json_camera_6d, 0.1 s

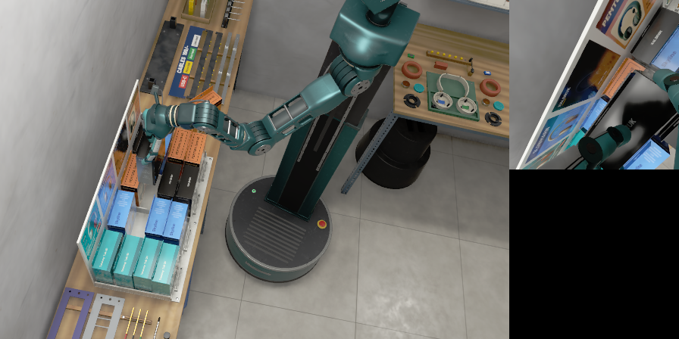R -334 -99 1436, -65 31 69, 75 45 49, 112, tips 0 35 135, 68 39 153, -69 40 152. Base. Camera 1594, 15 -50 -85
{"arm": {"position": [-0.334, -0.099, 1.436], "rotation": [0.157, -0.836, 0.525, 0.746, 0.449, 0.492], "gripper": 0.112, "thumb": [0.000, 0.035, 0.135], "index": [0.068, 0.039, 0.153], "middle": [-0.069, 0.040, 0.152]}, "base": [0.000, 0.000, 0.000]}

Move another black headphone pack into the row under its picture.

{"arm": {"position": [-0.333, -0.101, 1.439], "rotation": [0.157, -0.835, 0.528, 0.746, 0.450, 0.490], "gripper": 0.097, "thumb": [0.000, 0.035, 0.135], "index": [0.060, 0.034, 0.155], "middle": [-0.061, 0.035, 0.155]}, "base": [0.000, 0.000, 0.000]}
